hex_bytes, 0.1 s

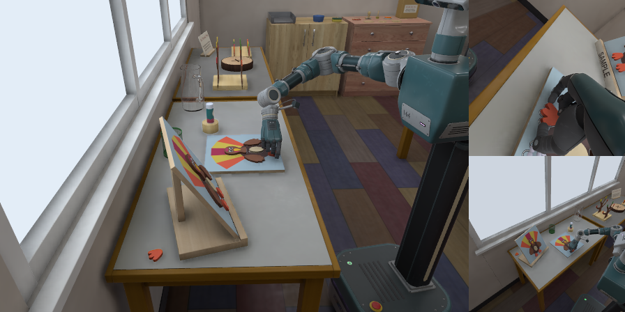R 146 674 1129, 1 100 0, 4 0 -100, 22, tips 17 21 106, 17 71 108, 6 45 62, -10 43 56, -22 42 50. Base. Camera 685, -1 51 86, 100 1 0

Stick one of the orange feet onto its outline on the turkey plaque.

7FD8007A27FF80480EBC08008008007F9819804800800800800800800800800800800800800
